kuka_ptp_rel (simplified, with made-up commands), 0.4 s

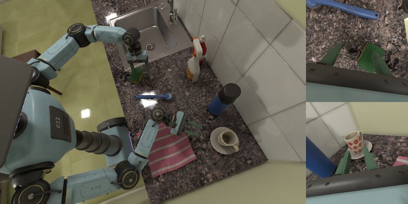R joints 53 10 -60 70 -31 -88 -86, 661 -194 1014, 76 -62 -18, -65 -75 -15, 32. L joints 78 48 -76 85 -78 84 -80, 497 236 1009, -7 -37 -92, -91 41 -10, 77. Torso joints 330. Camera 504 -265 1744, 0 37 -93, 94 -31 -12

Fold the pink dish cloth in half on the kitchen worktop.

R: PTP_REL {A1 -4.70, A2 2.64, A3 6.65, A4 13.92, A5 3.42, A6 -17.57, A7 -2.39}
L: PTP_REL {A1 -2.18, A2 -2.91, A3 -0.56, A4 11.58, A5 -3.76, A6 -7.55, A7 19.90}
L: GRIP(31.6)
